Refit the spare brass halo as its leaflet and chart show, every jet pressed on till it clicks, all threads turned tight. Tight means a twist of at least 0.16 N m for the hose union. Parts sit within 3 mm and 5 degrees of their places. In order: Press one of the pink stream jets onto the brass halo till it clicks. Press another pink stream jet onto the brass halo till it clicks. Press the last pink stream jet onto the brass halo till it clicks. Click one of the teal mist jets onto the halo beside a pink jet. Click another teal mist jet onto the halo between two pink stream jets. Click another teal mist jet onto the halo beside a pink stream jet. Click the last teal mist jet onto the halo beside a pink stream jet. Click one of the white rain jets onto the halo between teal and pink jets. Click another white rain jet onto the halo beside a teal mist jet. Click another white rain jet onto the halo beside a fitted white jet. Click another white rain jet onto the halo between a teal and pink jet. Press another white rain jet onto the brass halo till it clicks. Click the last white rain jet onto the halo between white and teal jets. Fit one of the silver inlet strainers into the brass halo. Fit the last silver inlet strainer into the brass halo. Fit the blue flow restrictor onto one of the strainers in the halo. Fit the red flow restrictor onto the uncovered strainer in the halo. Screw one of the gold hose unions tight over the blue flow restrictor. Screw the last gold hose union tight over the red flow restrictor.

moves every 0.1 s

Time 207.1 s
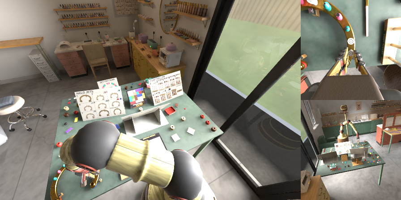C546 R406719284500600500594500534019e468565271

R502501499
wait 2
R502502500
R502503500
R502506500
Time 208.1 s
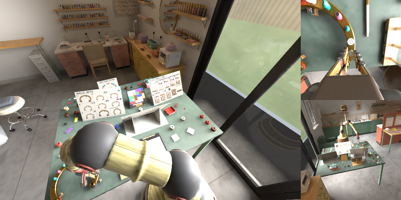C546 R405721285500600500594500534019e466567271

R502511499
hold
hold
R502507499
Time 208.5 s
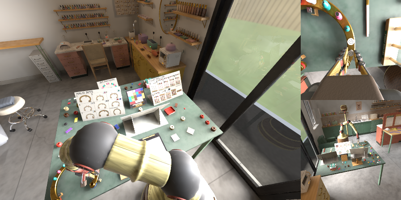C546 R404721285500600501594500534019e465567272

R502503499
R502499499
R502496500
R502495500
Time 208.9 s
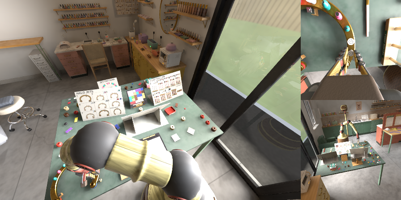C546 R406720284500600500594500534019e467566271

hold
hold
R502495499500500500513
hold
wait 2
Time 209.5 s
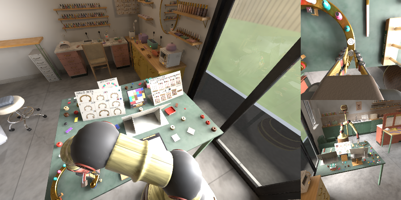C546 R407720284500600500594500534020e468566271

hold
hold
hold
hold
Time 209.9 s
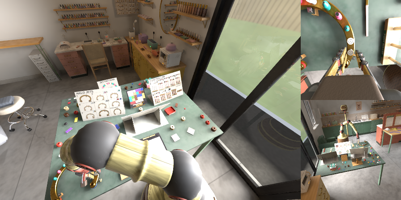C546 R406720284501600500594499534032e468566271

R501492500
R501481500
R501467500500500501500
R502456501
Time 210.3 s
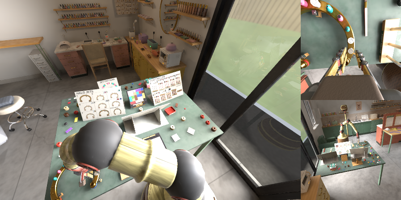C546 R406715284500600500594500534032e472562270

R500451510
R498454523500501499500
R496459534500502499500
R495463540500503500500
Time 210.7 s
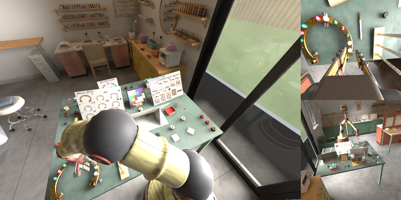C546 R405694293500600500594500533032e480554272

R495464542500503500500
R497464542500503499500
R496463542501502500500
R496464542501502500500
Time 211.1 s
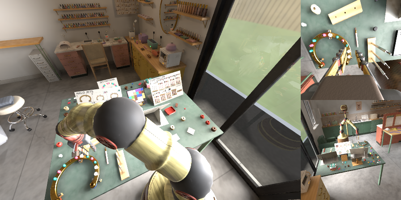C546 R403680310500600499596500530032e484551278

R496464541501502500500
R496464541501503500500
R497468538
R498473531500502500500
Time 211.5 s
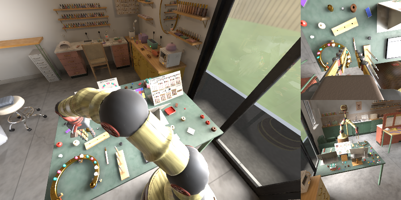C546 R401666328500600500596500526032e485550283

R499480522
R499486513
R500492506
hold
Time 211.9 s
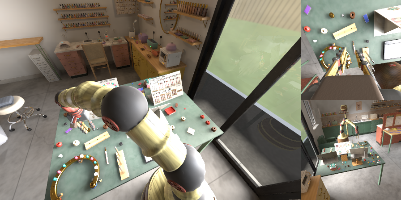C546 R400660334500600499597500525032e485550285

hold
R502499499
hold
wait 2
B500501499
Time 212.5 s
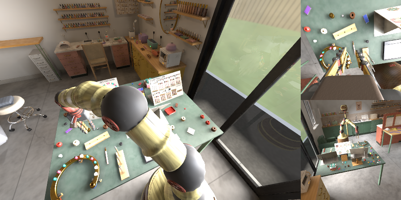C546 R400660334500600500597500525032e485550286

B499503499
B497505498
B496507497
B495509496
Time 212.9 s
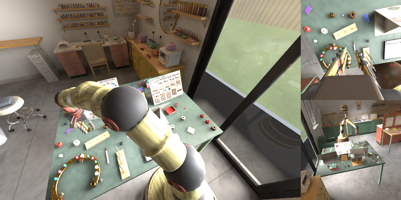C546 R400660334500600500597500525032e485550285

B494511495
B493513494
B492514494
B492516493
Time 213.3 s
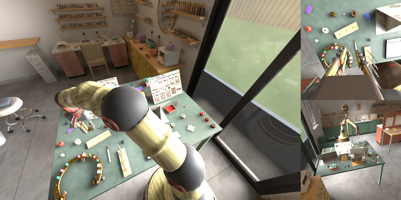C546 R400660334500600500597500525032e485550286

B491519492
B489521491
B488523490
B487524489
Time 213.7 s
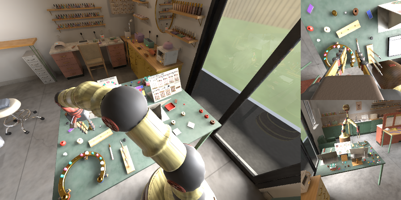C546 R400660334500600500597500525032e485550285

B487526489
B486528488
B485530487
B483531486
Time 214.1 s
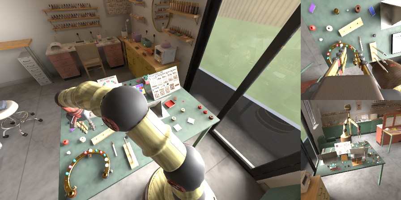C546 R400660334500600500597500525032e485550285

B483532486
B482534486
B482536485
B481538484
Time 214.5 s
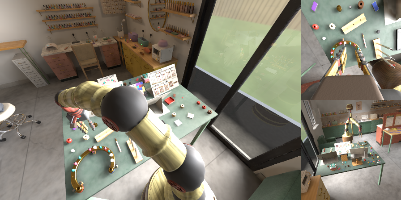C546 R400660334500600500597500525032e486550287

B480539483
B480540482
B479541482
B478542482
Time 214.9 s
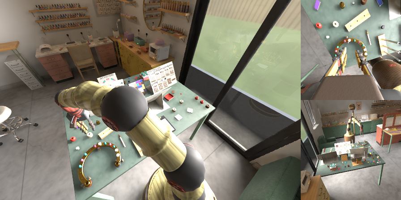C546 R400660334500600500597500525032e486550287

B478543481
B478544481
B477546480
B476547480
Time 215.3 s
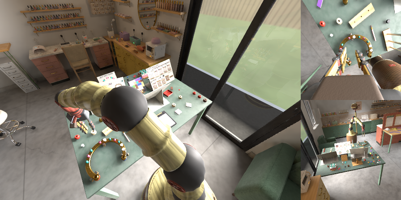C546 R400660334500600500597500525032e486550287

B476547480
B476547480
B476548479
B475549478
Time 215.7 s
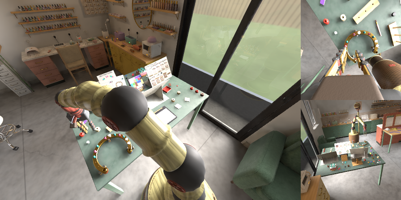C546 R400660335500600500597500525032e486550287

B475550478
B475550478
B475550479
B474550478
